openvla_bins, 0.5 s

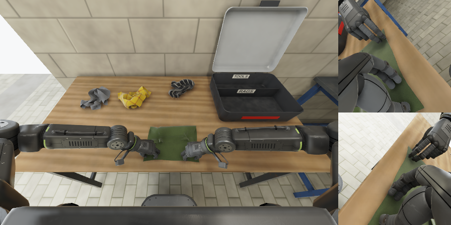R 101 212 579, 0 61 79, -100 -3 2, 30, tips 13 18 104, 20 61 105, 5 61 105, -8 34 56, -18 33 49. L -89 205 587, 0 61 79, -100 3 -2, 30, tips 13 -18 105, 20 -61 105, 5 -60 105, -8 -34 55, -18 -32 50. Base. Head 0 52. Camera 603, 0 -61 -79

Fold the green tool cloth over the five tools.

128 130 131 128 128 128 96 128 128 128 128 128 128 128 128 128 128 128 128 128 128 128 128 130 130 128 128 128 93 128 127 128 128 128 128 128 128 128 128 128 128 128 128 128 128 128 128 128 128
